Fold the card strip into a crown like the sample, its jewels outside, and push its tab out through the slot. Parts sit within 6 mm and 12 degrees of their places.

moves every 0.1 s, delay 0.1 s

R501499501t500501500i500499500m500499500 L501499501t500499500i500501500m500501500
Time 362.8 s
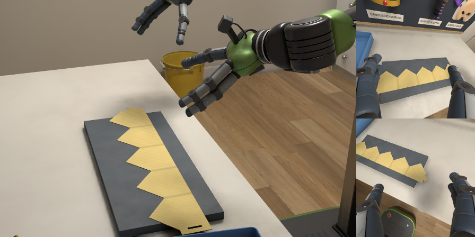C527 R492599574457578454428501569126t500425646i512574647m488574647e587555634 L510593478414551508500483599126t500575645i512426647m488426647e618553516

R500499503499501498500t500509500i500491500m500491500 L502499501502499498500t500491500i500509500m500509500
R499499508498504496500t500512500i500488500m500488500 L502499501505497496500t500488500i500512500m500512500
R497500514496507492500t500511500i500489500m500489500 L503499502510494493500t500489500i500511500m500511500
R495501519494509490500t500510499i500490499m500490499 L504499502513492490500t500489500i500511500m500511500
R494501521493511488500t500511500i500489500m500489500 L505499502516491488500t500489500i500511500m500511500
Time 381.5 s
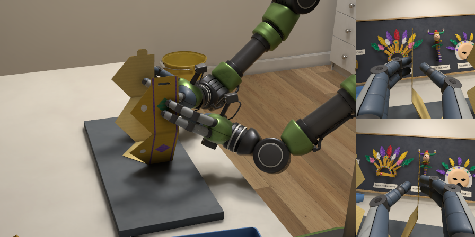C527 R486613534421451464469483593015t500484645i512516647m488516647e581579600 L500614494415451481469518593015t500516646i512485647m488485647e615579500

R501499499503500501500t500505500i500495500m500494499 L501499501499500499500t500494500i500506500m500506500
R501500498505500502500t500505500i500495500m500494500 L501500501498500499500t500494500i500506500m500506500
R502500496508500502500t500505500i500495500m500495500 L500500501496501498500t500495500i500506500m500506500
R502501494513501503500t500505500i500494500m500496500 L499500501495501497500t500497498i500503498m500503498
R502502492517501504500t500504498i500497498m500498498 L499501501493501496500t500493496i500506496m500505497
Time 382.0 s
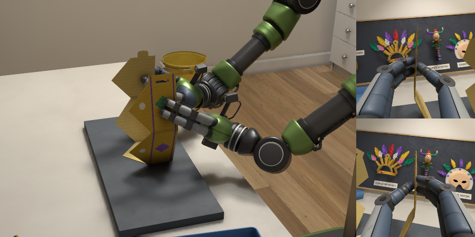C527 R486613533422451462469477592000t500491646i512509647m488507647e582579601 L500614494414451482469520593000t500508646i512492648m488492647e616579500

R503503492520501505500t500508495i500494496m500494496 L499501502491500496500t500488494i500509495m500508496
R503503492521500506500t500511493i500492495m500491495 L500502503489500496500t500489494m500508496
R503503493521500506500t500510495 L499501504488500496500
R503503493520500506500 L499501505487500495500m500509496
R503503493520500506500 L499501506486500495500
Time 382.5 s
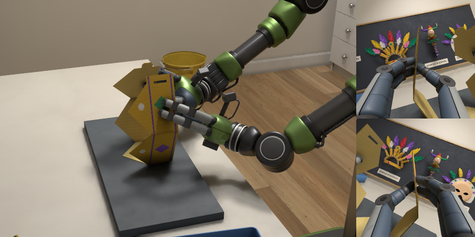C527 R487615529425458449473450582000t500493644i512507646m488507646e588580604 L499614495412455489471534589000t500507645i512493646m488493646e619580500

R503504493520500507500 L499502507484500495500
R503504493520500507500 L499502507483500494500
R503504494519500506500 L498502507482500494500
R503502496515500505500 L499502506483500494500
R502501498510500503500 L499502505485500495500
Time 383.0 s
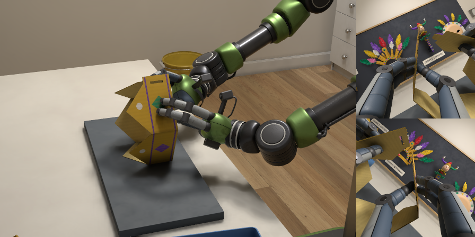C527 R488617526428468438479426564000t500493644i512507646m488507646e592580606 L498616498408460499475556579000t500507644i512493646m488493646e624580501

R502501499506500502500 L500502504489500496500
L500501503492500497500
R501500499
R501500499501500500500
hold
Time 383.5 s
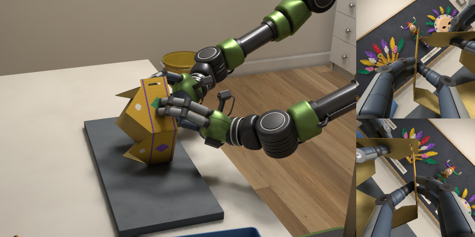C527 R488618525429471436482419556000t500493644i512507646m488507646e593580607 L497617500406466505478570568000t500507645i512493646m488493646e626580502

hold
hold
L501500501497500500500
L500501502495500499500
L500501503494500498500
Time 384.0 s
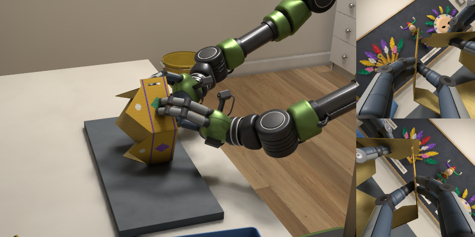C527 R488618525429472435482419555000t500493644i512507646m488507646e593580607 L497617500406466505479570568000t500507645i512493646m488493646e627580502

L500501503494500498500
L500500503495500498500
L500500503495500498500
hold
hold
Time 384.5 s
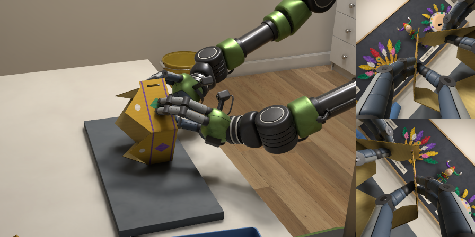C527 R488618525429472435482419555000t500493644i512507646m488507646e593580607 L497617501405469508480577561000t500507645i512493646m488493646e628580502

hold
hold
R501499501499500500500 L500500503498501500500
R501499501498500500500 L500500505496501500500
R501499502498500500500 L500500506495500499500
R501500501498500500500 L500500506495500499500
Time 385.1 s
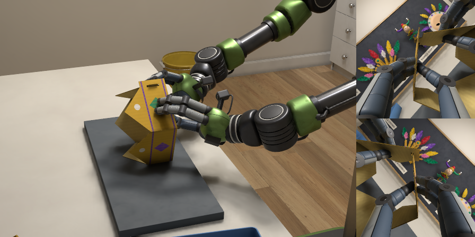C527 R488618525429471436482419556000t500493644i512507646m488507646e593580607 L496617502405470510481579559000t500507645i512493646m488493646e628580502

L500500505496500499500
Ri500493498m500490496 L500500503497500499500
hold
R501499500
hold
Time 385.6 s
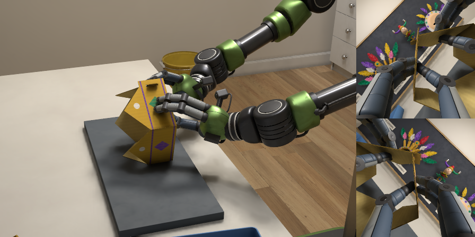C527 R489618525429470436482420557000t500493644i512507646m488507646e593580607 L496618504405472511482582554000t500507644i512493646m488493646e629580502

hold
Rt500507497i500495498m500492497 Lt500493497i500507497m500507497
Rt500502499i500498499m500497499 Lt500498499i500502499m500502499
Rt500499500i500501500m500501500 Lt500501500i500499500m500499500
Rt500498500i500502500m500502500 Lt500502500i500498500m500498500
Rt500497500i500503500m500503500 L501500501t500503500i500497500m500497500
Rt500496500i500504500m500504500 Lt500504500i500496500m500496500
Rt500488500i500512500m500512500 Lt500513501i500487500m500487500
R501499501t500480501i500520500m500520500 Lt500521501i500481500m500481500
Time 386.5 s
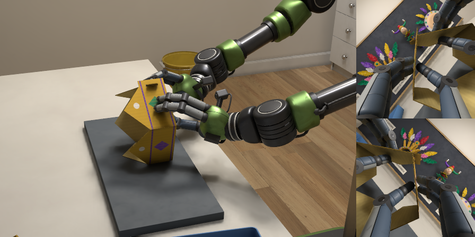C527 R489618525429470436482420557005t500489645i512511646m488511647e593580607 L496618504404472511483582554005t500511645i512488647m488488646e629580502

Rt500474501i500526500m500525500 Lt500527501i500475500m500475500
Rt500471500i500528500m500528500 Lt500528500i500473500m500473500
Ri500521500m500521500 Lt500521500i500479500m500479500
hold
Rt500495500
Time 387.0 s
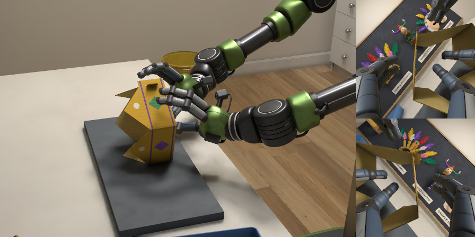C527 R489618525429470436482420557072t500455645i512544647m488544647e593580607 L496618504404472511483582554073t500545646i512456647m488456647e629580502

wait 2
R503500501i500501500m500501500 L502499501
R505500501 L505499502
R511499504 L512499504
R518498507 L519499505
R525495515500500498500 L529495503501500498500
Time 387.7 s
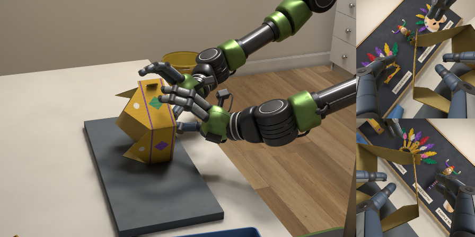C527 R490618526429470436482420557079t500451645i512547647m488547647e594580607 L497618504404473511483582554079t500548646i512452647m488453647e630580503

R528490522501500495500 L535490499502500495500
R519482530503500490500 L533481487504500490500
R506474535505500485500 L526474475505500486500
R494470539506500482500 L519470466506500482500
R488470540507500481500 L515470462506500481500
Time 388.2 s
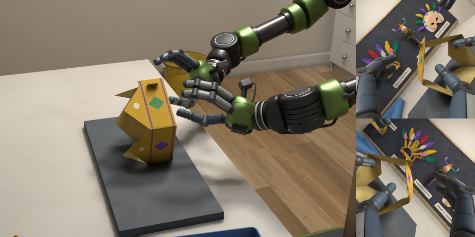C527 R498613535427480435473421555079t500451645i512547647m488547647e608579613 L510613502402482511491581558079t500548646i512452647m488453647e644579506

R487470540507500480500 L513470460506500480500
R487470539506501481500 L512470461506499481500
R489473535505501483500 L511473465506499483500
R491478528504501486500 L510478472505499486500
R494485517503500491500 L507486483503500491500
